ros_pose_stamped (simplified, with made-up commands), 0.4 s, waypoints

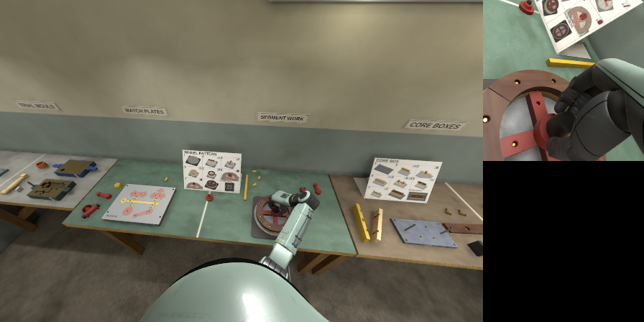R 534 -280 102, 1 -1 -100, 86 52 0, 36, tips 19 28 148, 31 83 149, 8 84 150, -14 48 80. Base. Head -9 45. Camera 110 -12 955, 70 -11 -71, -15 -99 0
pose: {position: {x: 0.5337, y: -0.2800, z: 0.1025}, orientation: {x: 0.492, y: 0.871, z: -0.001, w: 0.004}}
gripper: {position: 0.0361}
thumb: {thumb_x: 0.0192, thumb_y: 0.0283, thumb_z: 0.1485}
index: {index_x: 0.0306, index_y: 0.0831, index_z: 0.1495}
middle: {middle_x: 0.0082, middle_y: 0.0840, middle_z: 0.1498}
ring: {ring_x: -0.0135, ring_y: 0.0482, ring_z: 0.0797}
base: {forward: 0.0000, left: 0.0000, turn_left: 0.000}
head: {pan: -0.150, tilt: 0.787}

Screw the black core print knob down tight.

pose: {position: {x: 0.5344, y: -0.2803, z: 0.1025}, orientation: {x: 0.170, y: 0.985, z: -0.001, w: 0.001}}
gripper: {position: 0.0357}
thumb: {thumb_x: 0.0194, thumb_y: 0.0282, thumb_z: 0.1487}
index: {index_x: 0.0306, index_y: 0.0832, index_z: 0.1495}
middle: {middle_x: 0.0082, middle_y: 0.0835, middle_z: 0.1498}
ring: {ring_x: -0.0135, ring_y: 0.0482, ring_z: 0.0799}
